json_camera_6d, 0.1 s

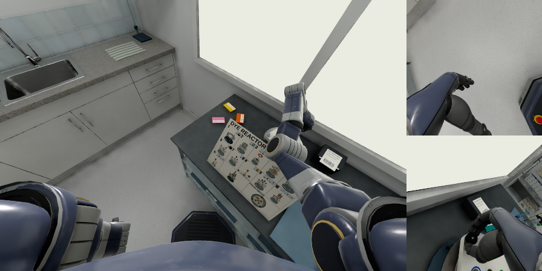R 500 -43 742, 0 57 82, 93 30 -21, 22, tips 16 29 124, 24 65 125, 7 65 125, -10 43 56, -22 42 51. L -467 603 770, 43 79 44, 71 1 -70, 96, tips 15 12 123, 21 -106 124, 4 -106 125, -13 -107 122, -28 -104 102. Base. Camera 1570, 0 -57 -82
{"right": {"position": [0.500, -0.043, 0.742], "rotation": [0.372, -0.763, 0.528, 0.928, 0.305, -0.214], "gripper": 0.022, "thumb": [0.016, 0.029, 0.124], "index": [0.024, 0.065, 0.125], "middle": [0.007, 0.065, 0.125], "ring": [-0.010, 0.043, 0.056], "little": [-0.022, 0.042, 0.051]}, "left": {"position": [-0.467, 0.603, 0.770], "rotation": [0.560, -0.613, 0.557, 0.710, 0.010, -0.704], "gripper": 0.096, "thumb": [0.015, 0.012, 0.123], "index": [0.021, -0.106, 0.124], "middle": [0.004, -0.106, 0.125], "ring": [-0.013, -0.107, 0.122], "little": [-0.028, -0.104, 0.102]}, "base": [0.000, 0.000, 0.000]}

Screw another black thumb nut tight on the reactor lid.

{"right": {"position": [0.498, -0.042, 0.741], "rotation": [0.050, -0.821, 0.569, 0.999, 0.039, -0.032], "gripper": 0.025, "thumb": [0.015, 0.027, 0.124], "index": [0.024, 0.067, 0.125], "middle": [0.007, 0.068, 0.125], "ring": [-0.011, 0.044, 0.055], "little": [-0.021, 0.041, 0.051]}, "left": {"position": [-0.467, 0.603, 0.770], "rotation": [0.560, -0.614, 0.556, 0.710, 0.010, -0.704], "gripper": 0.096, "thumb": [0.015, 0.012, 0.123], "index": [0.021, -0.106, 0.124], "middle": [0.004, -0.106, 0.125], "ring": [-0.013, -0.107, 0.122], "little": [-0.028, -0.104, 0.102]}, "base": [0.000, 0.000, 0.000]}
